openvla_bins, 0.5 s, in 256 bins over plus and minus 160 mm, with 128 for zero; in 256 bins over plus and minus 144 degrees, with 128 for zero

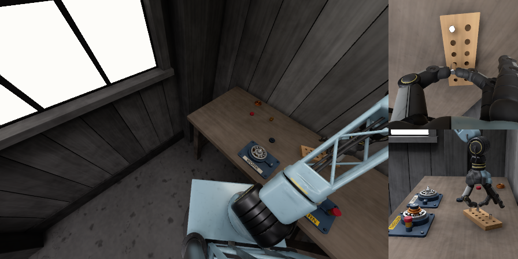R 836 159 812, 0 59 81, 46 -72 52, 8, tips 0 -17 157, 30 108 170, 0 14 159, -30 109 170. Base. Camera 1690, 0 -58 -81

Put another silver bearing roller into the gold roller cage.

40 112 121 128 128 128 0 128 128 128 128 124 130 128 128 128 128 126 129 128 128 128
